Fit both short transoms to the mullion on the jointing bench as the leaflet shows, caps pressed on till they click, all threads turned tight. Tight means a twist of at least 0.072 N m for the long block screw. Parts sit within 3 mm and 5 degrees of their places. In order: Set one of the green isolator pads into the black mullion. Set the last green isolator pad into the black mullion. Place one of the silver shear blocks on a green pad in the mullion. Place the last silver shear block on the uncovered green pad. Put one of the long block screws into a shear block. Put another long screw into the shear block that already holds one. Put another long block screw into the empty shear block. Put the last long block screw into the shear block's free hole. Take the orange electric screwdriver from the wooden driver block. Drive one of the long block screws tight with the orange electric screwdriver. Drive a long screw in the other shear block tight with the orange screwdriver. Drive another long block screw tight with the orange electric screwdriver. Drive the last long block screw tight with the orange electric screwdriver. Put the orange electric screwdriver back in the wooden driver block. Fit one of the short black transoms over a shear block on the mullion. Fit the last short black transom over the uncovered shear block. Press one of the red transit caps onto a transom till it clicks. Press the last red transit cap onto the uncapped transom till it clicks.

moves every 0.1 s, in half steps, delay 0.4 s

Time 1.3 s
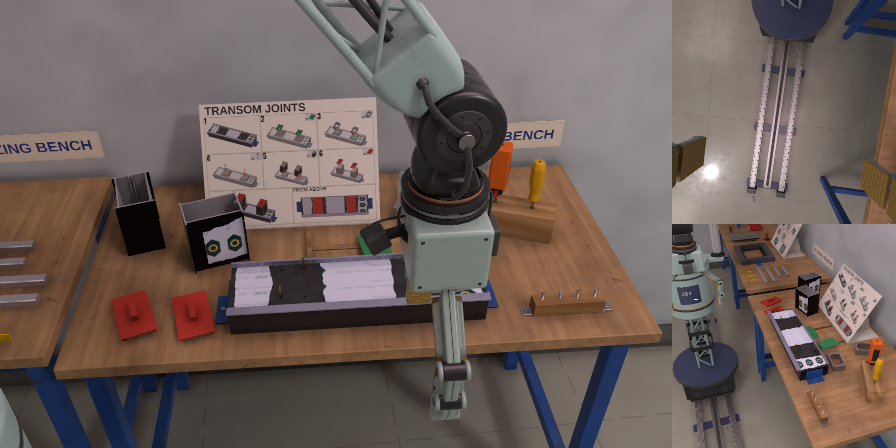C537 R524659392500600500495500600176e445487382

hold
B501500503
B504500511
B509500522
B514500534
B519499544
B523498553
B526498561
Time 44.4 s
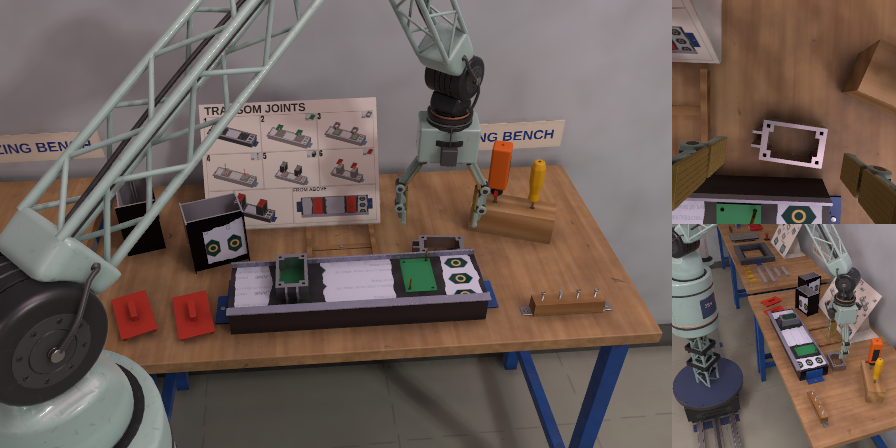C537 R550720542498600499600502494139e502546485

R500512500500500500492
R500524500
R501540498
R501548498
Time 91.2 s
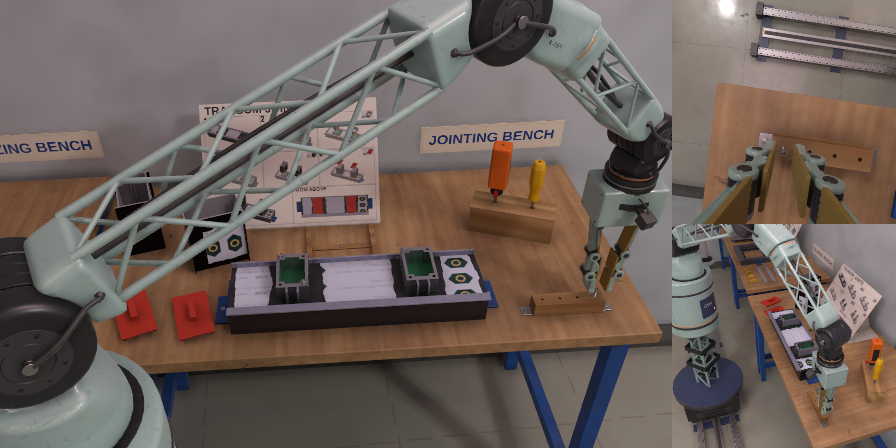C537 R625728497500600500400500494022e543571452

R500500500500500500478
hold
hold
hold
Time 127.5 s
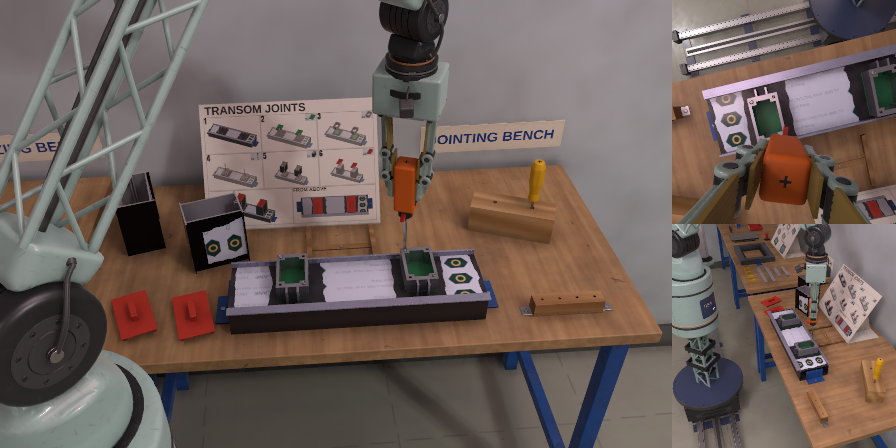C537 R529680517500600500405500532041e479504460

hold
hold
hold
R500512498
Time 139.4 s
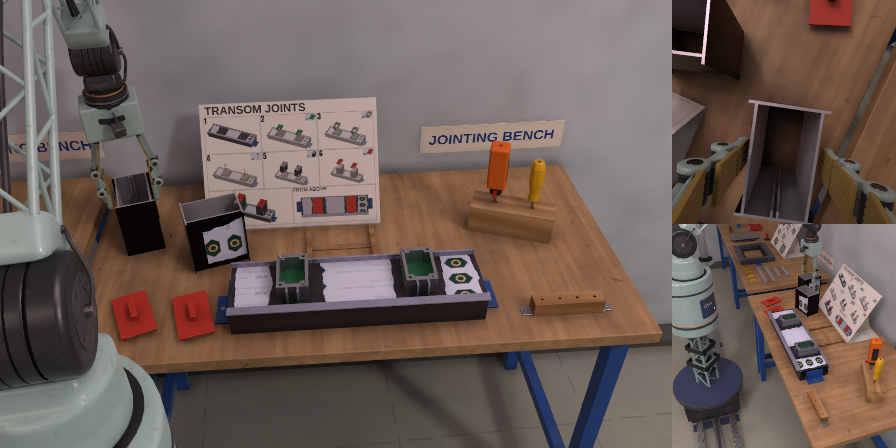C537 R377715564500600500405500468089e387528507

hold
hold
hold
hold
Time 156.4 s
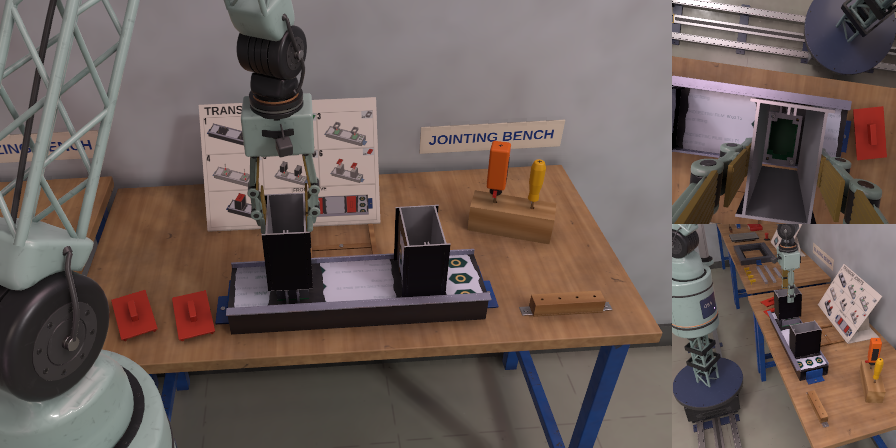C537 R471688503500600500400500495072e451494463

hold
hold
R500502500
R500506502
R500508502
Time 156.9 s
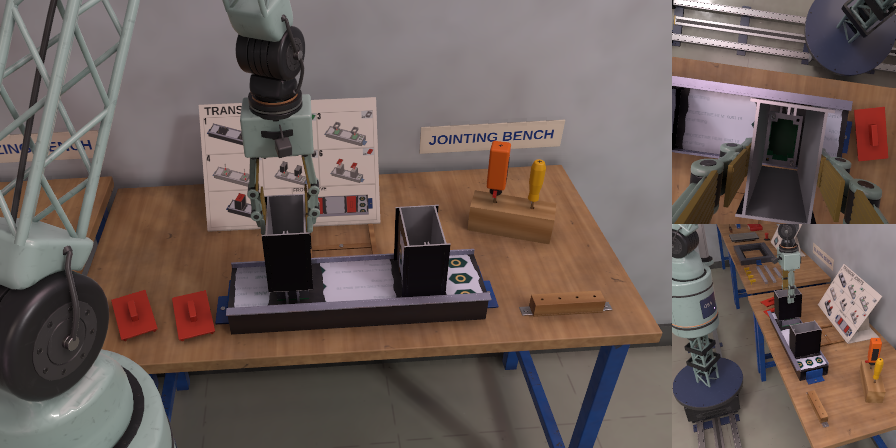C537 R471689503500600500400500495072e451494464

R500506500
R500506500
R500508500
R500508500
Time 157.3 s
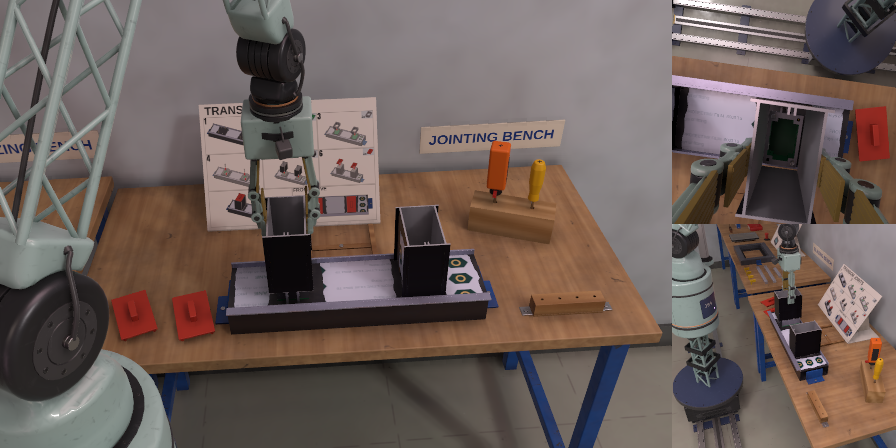C537 R471690503500600500400500495072e452495465

R500508500
R500506500
R500508500
R500508498
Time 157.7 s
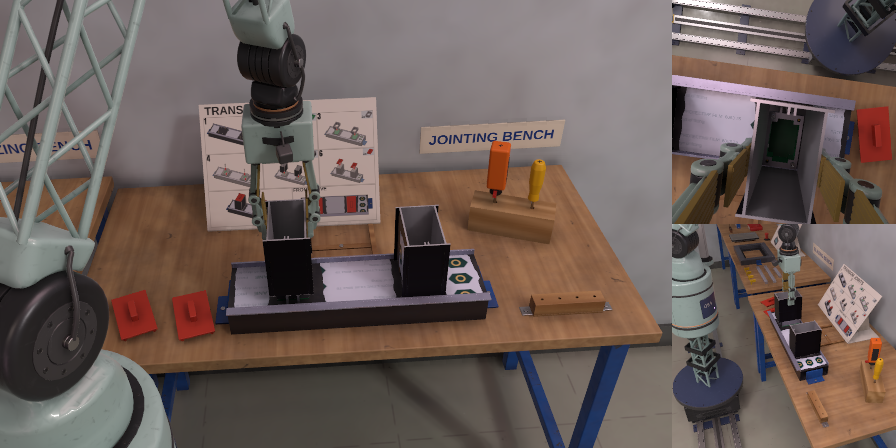C537 R471692503500600500400500495072e453497466

R500508500
R500506500
R500506500
R500508500
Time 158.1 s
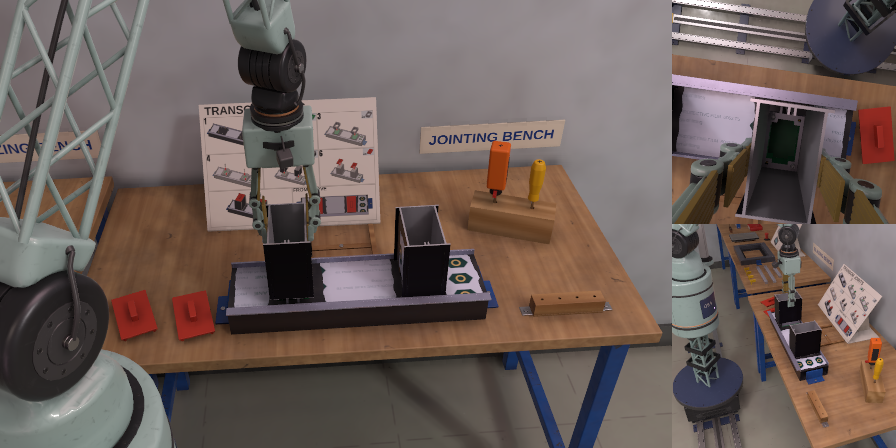C537 R471695503500600500400500495072e454499469

R500508500
R500508500
R500508498
R500508500
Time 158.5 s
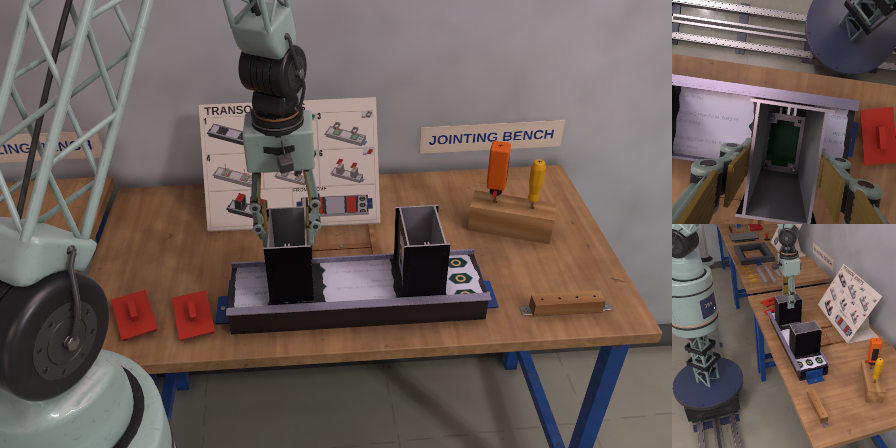C537 R471697503500600500400500495072e455500471

R500506500
hold
hold
hold
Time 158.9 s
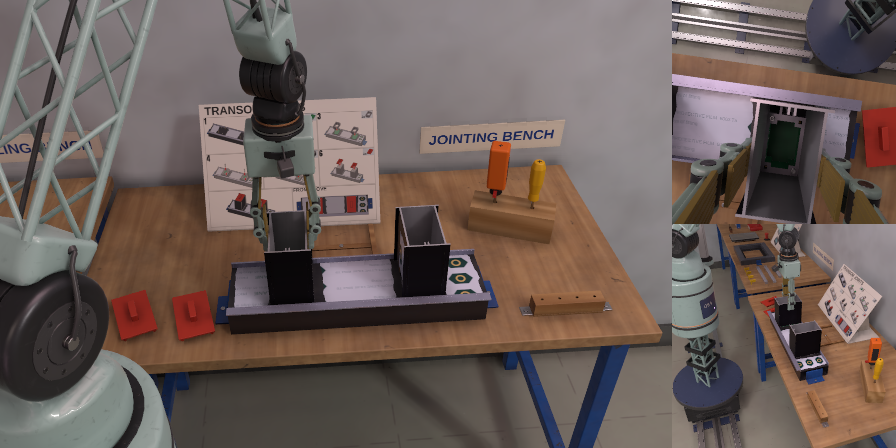C537 R471699503500600500400500495072e455502472

hold
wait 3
R500500500500500500519
R500500500
hold
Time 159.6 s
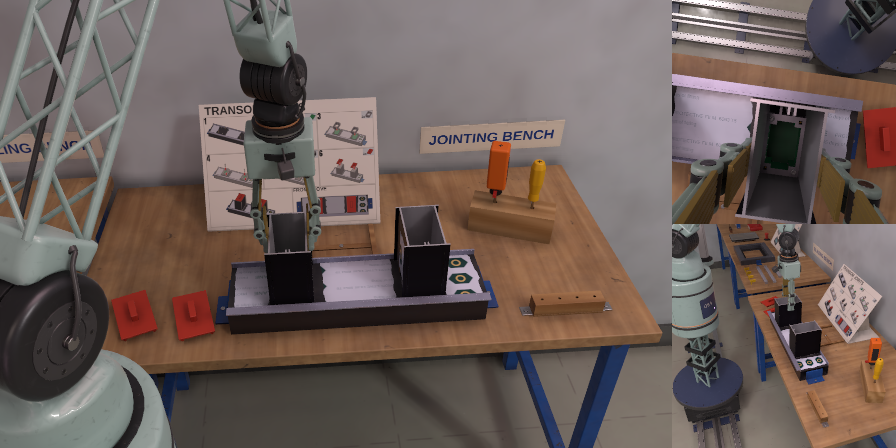C537 R471700503500600500400500495072e456502473

hold
hold
hold
hold
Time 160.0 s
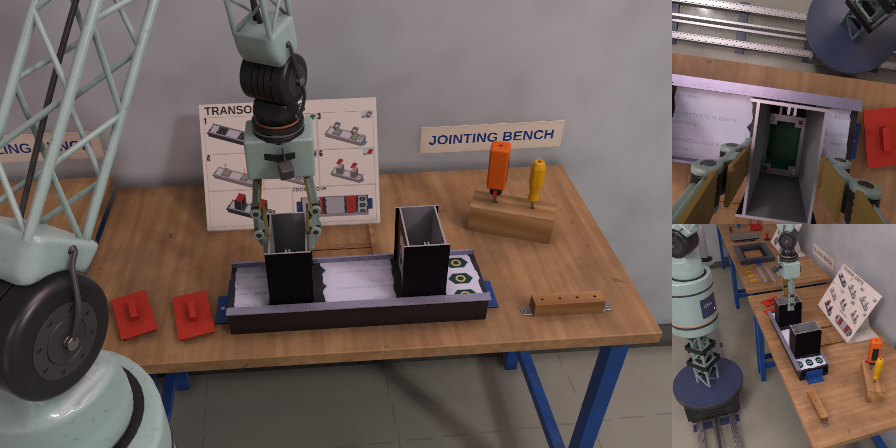C537 R471700503500600500400500495072e456502473

hold
R500482500
R500460500
R500430498
R496414499500500500489
R466418496500494500500
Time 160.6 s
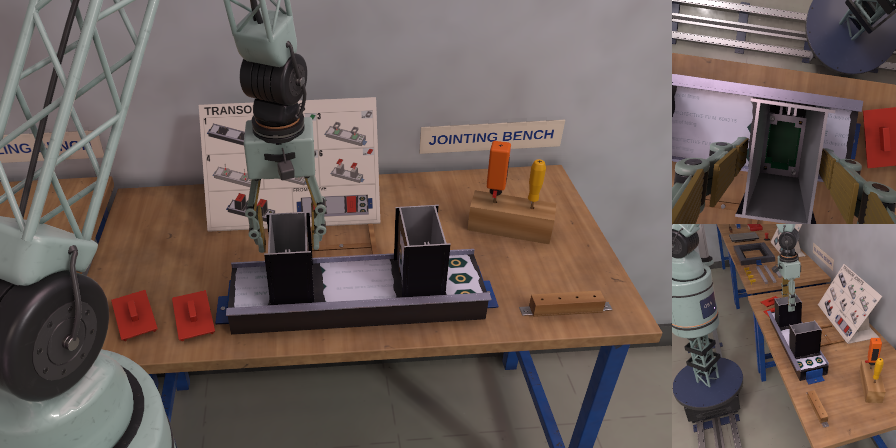C537 R471700503500600500400500495091e455501472

R433436495500488500500
R410474496498488500500
R401506492497488503500
R401532494499488502500
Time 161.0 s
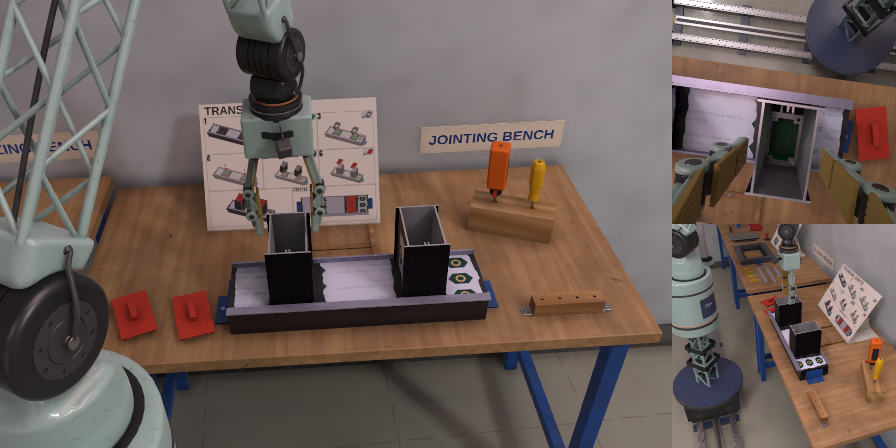C537 R470684503500600501400500494091e447490459

R401542492499490504500
R403546492499490504500
R405548493499490504500
R405548491499490504500
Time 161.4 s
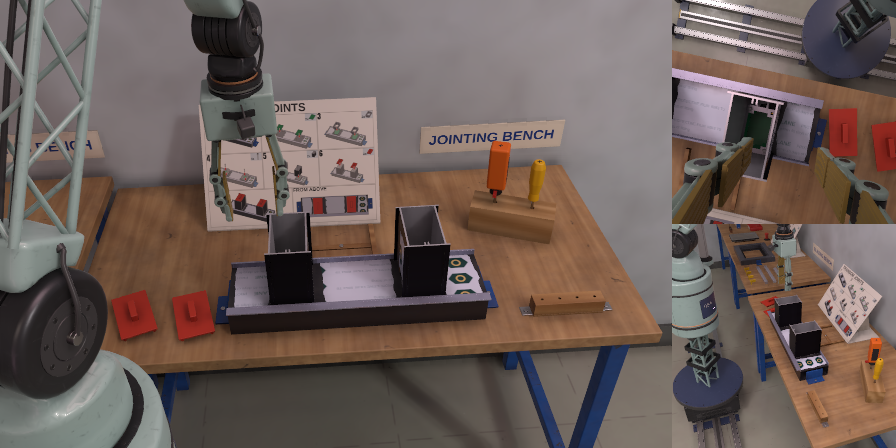C537 R454679502501600500401502487080e436487457

R405548491501490504500
R405548491501488504500
R405548491499488504500
R407552493499492504500
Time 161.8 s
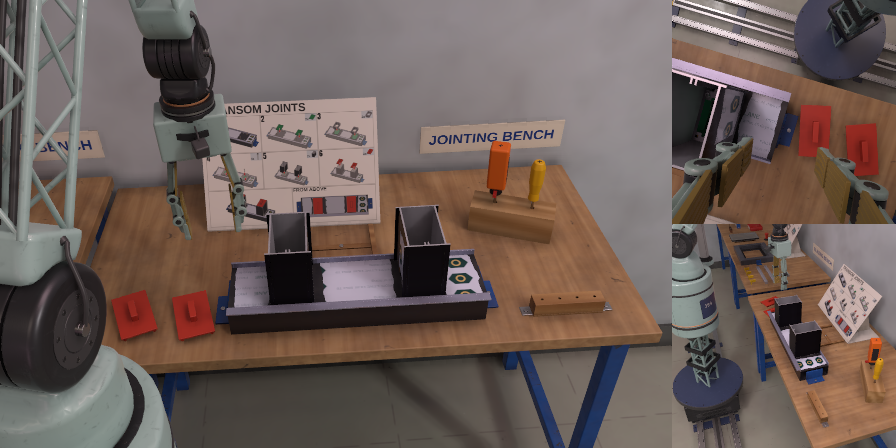C537 R433689501502600500402502479080e425491467

R411556492499492502500
R416560493500492502500
R422564495500490500500
R439566497500492500500
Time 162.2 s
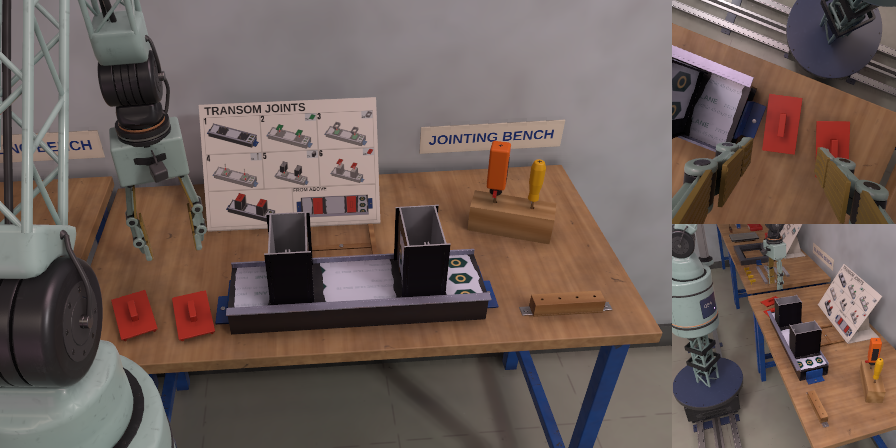C537 R413698499501600500404501470080e411498478

R456562499500492502500
R475550500
R489534499500496502500
R500516498
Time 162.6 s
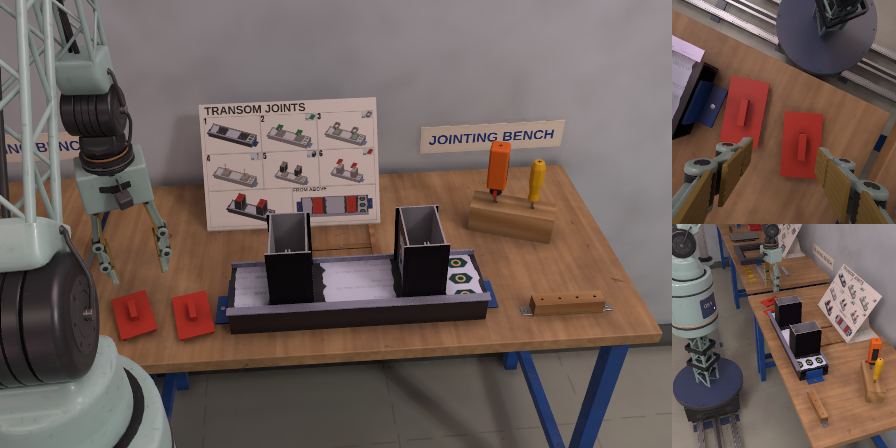C537 R393714497501600500407501464080e391513494

hold
hold
hold
R498518500500500502460
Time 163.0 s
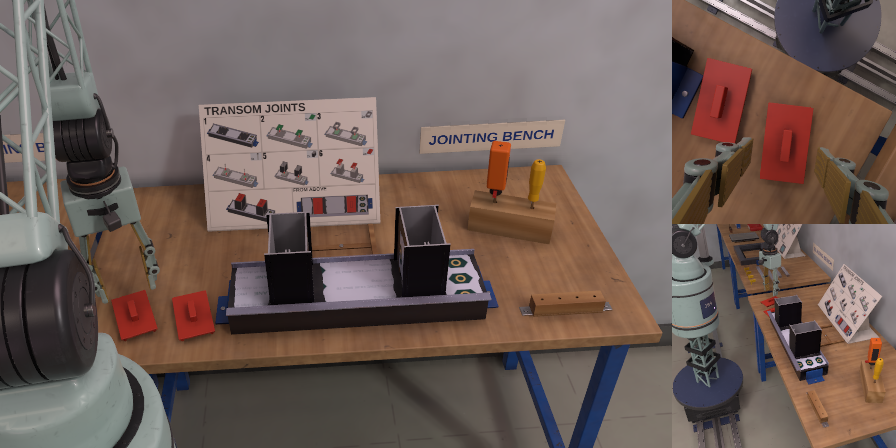C537 R388723497501600499408501460080e387520500

R496536499500498500460
R496554499500498500460
R494558500500500500460
R498548500
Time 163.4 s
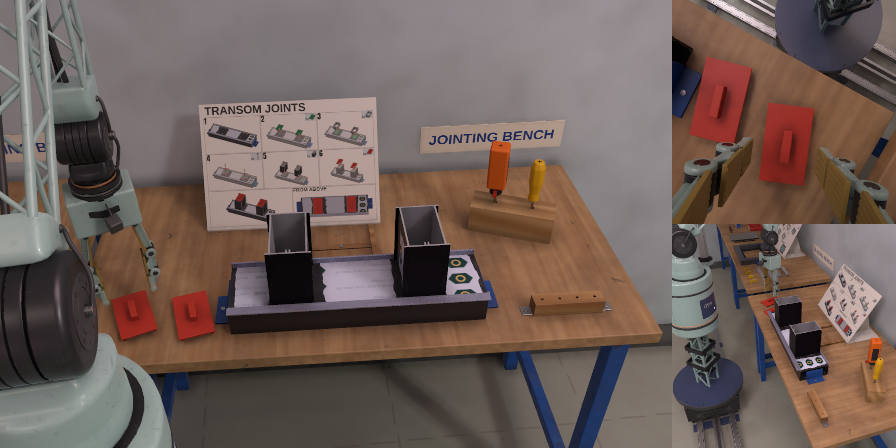C537 R388723497500600500408500460080e388522502

R498530500
R501512498
hold
hold
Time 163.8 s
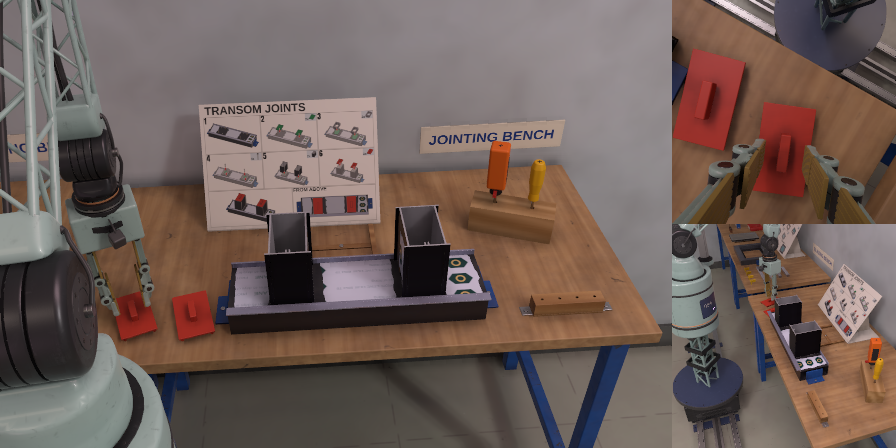C537 R387735497500600499408500460035e385534511

R500502500500500500490
R500502500500500500490
R500502500500500500490
hold
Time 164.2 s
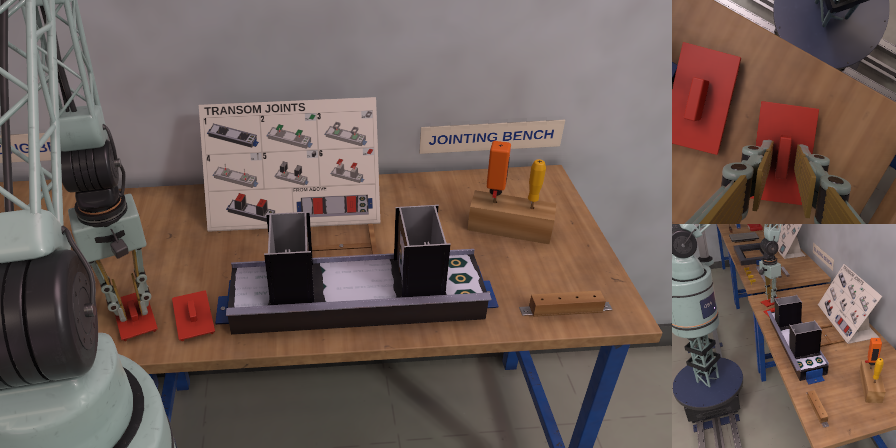C537 R387737497500600500408500460030e385535512

R500500500500500500480
hold
hold
hold
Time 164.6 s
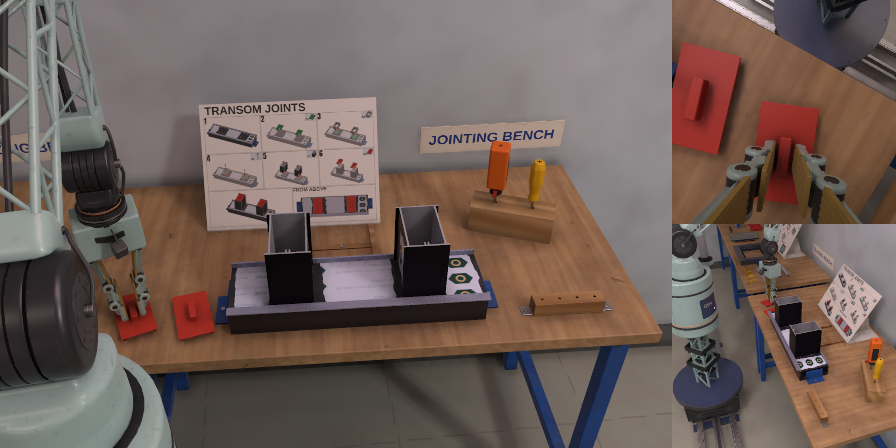C537 R387737497500600500408500460020e385536512

hold
hold
R500482500
R502460500
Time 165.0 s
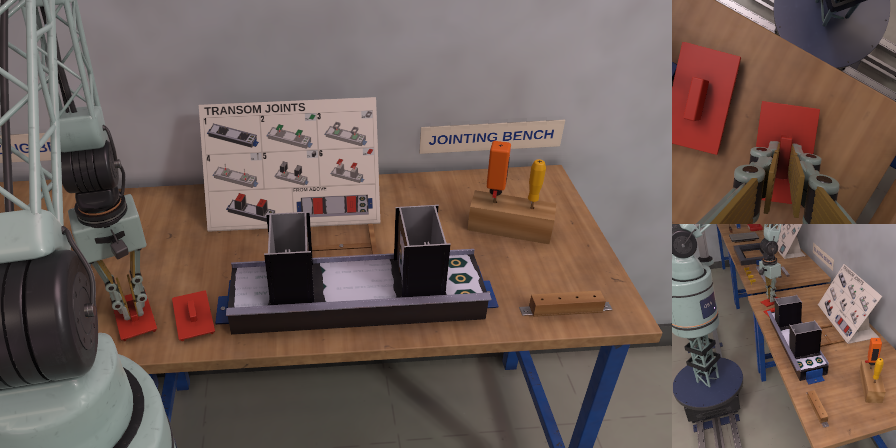C537 R387737497500600500408500460013e385536512

R508432500500504500500
R515412502500510500500
R529402501498510500500
R544404503498510500500
R557414506498510499500
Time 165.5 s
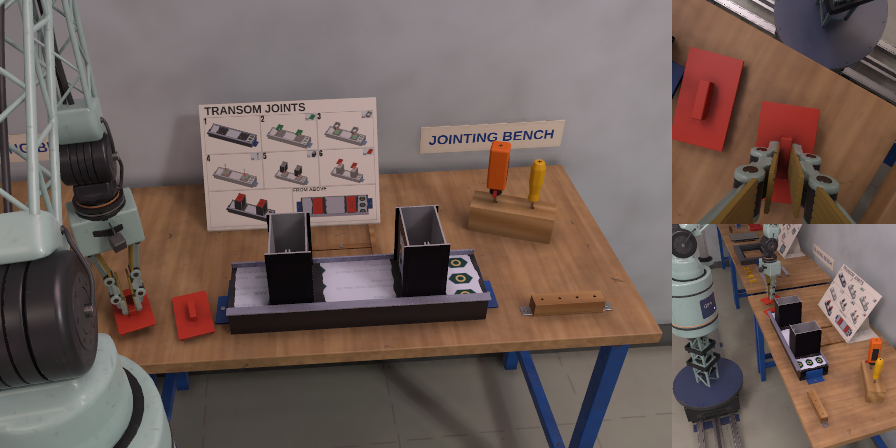C537 R388731497500600501408500460013e385531509

R567422505498510499500
R578432507500510500500
R589440508498510500500
R595448507498510500500
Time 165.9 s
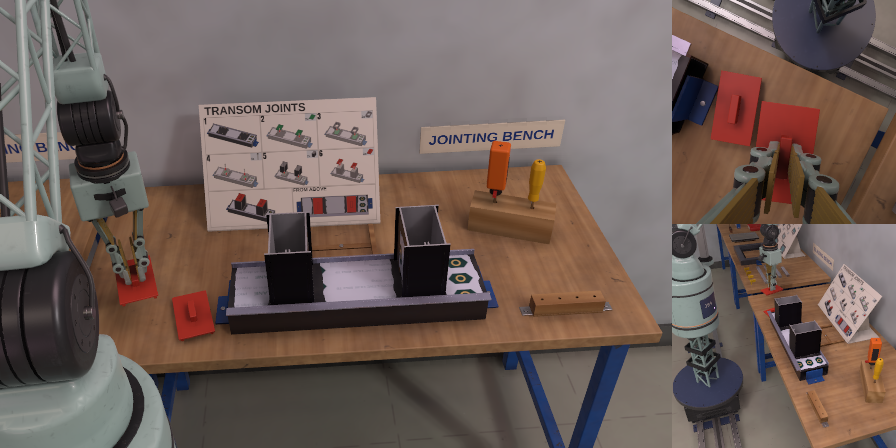C537 R395711497499600501405500467013e394511492

R597456506500510498500
R599458508499510496500
R601460507499510496500
R600460505499510496500
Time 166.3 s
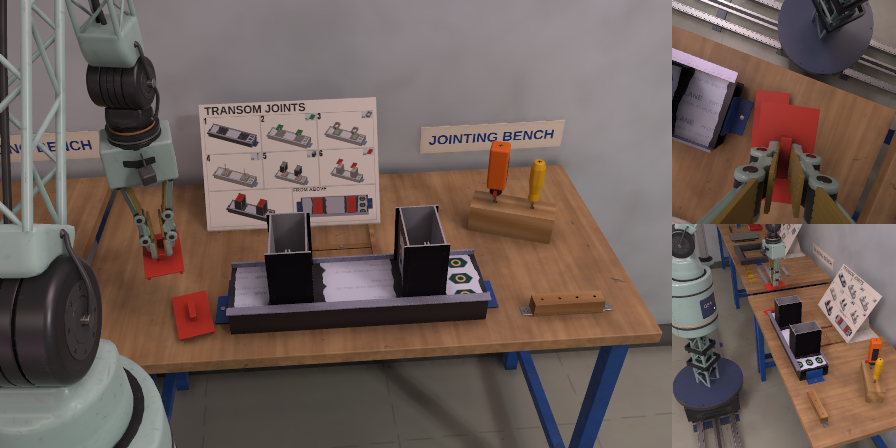C537 R415695499498600500403498475013e415495475

R601460507499510494500
R601462507499510494500
R603466507499510494500
R605474506499510496500
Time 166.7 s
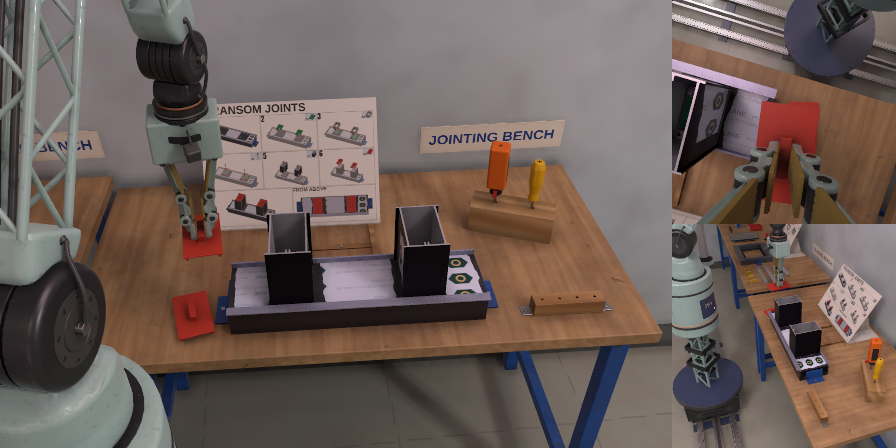C537 R436686500497600500402498482013e429489464

R603486507499510496500
R584514507499508494500
R561538503499506494500
R532542502500504494500
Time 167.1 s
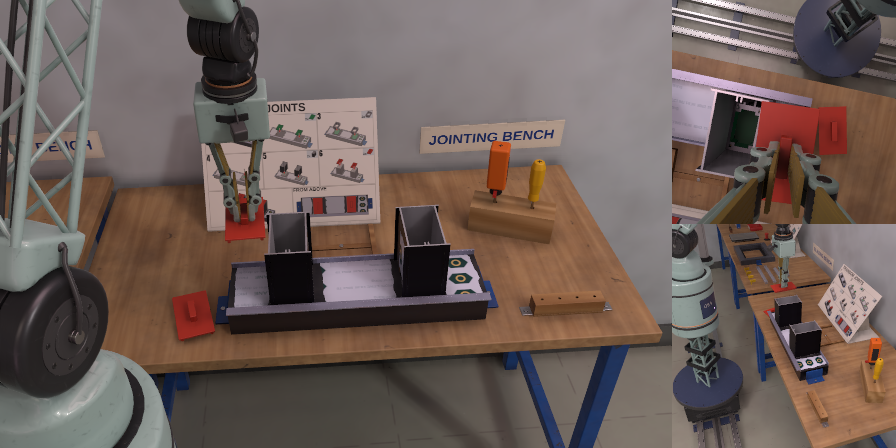C537 R454679502498600500401498489013e437487457

R513532501501502496500
R502516500
hold
hold
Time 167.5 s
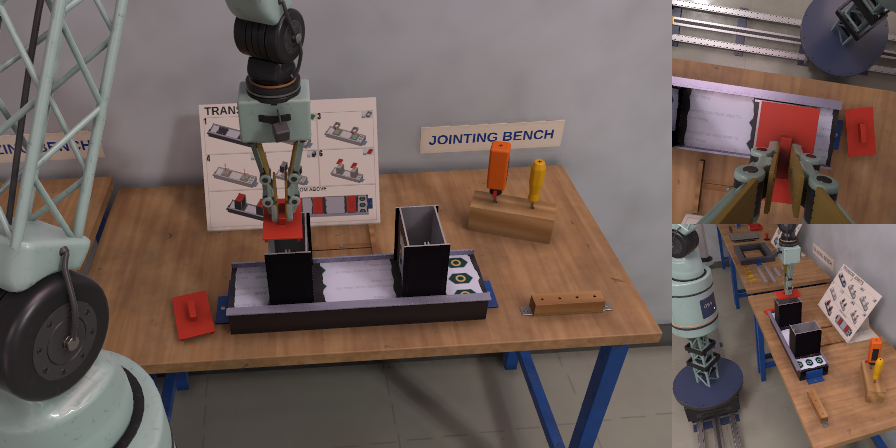C537 R470683503498600499400498495013e448490458

hold
hold
R500506500
R500510500
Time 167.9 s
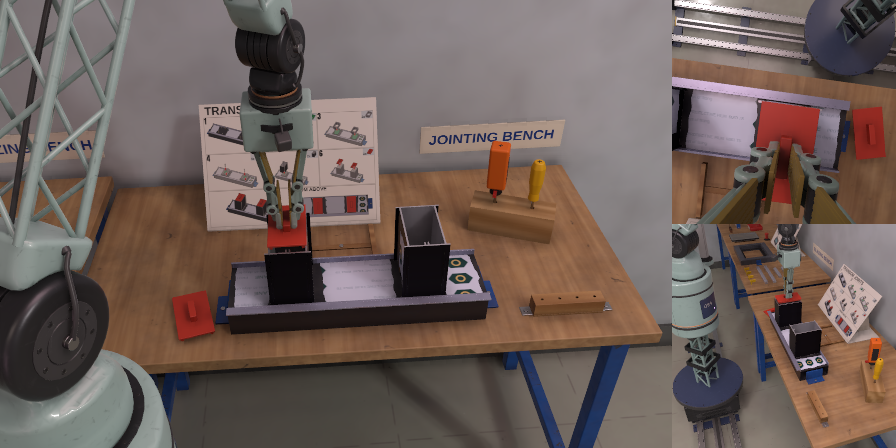C537 R471686503500600500400500495013e450493461

R500514500500502500500
R500512500
R500512500
R500512500
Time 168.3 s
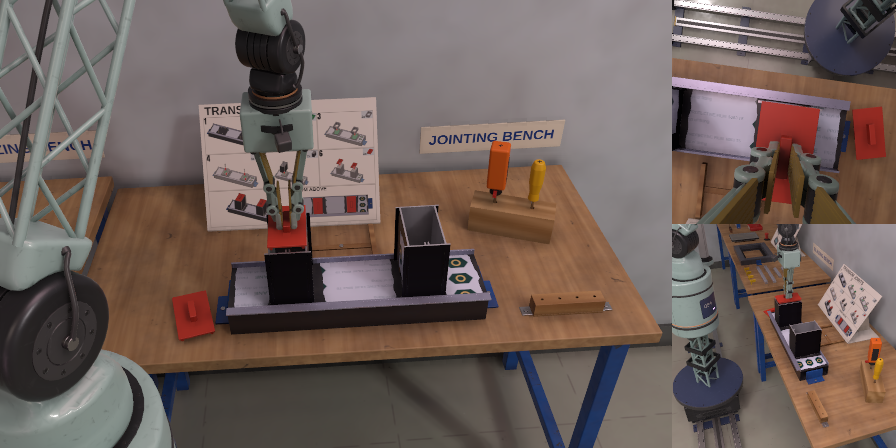C537 R471687503500600500400500495013e450493462

R500512500
R500514500
R500518500
R500522500
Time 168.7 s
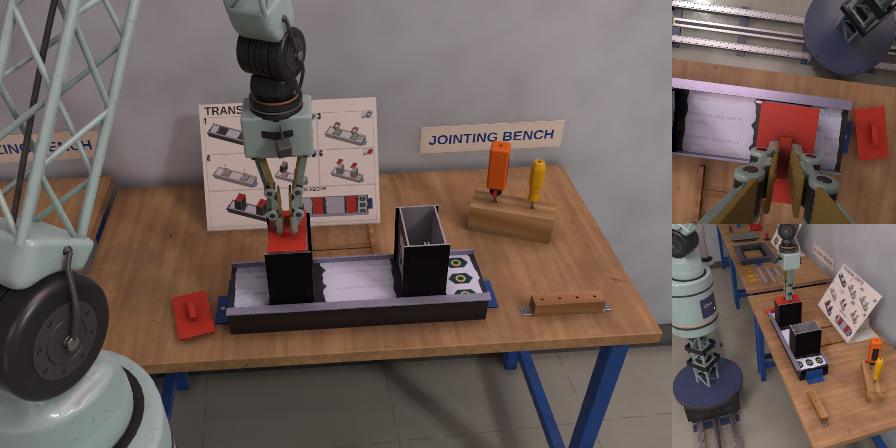C537 R471689503500600500400500496013e452495464

R500524500
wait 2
R500512500
R500504500500500500519
R500502500
hold
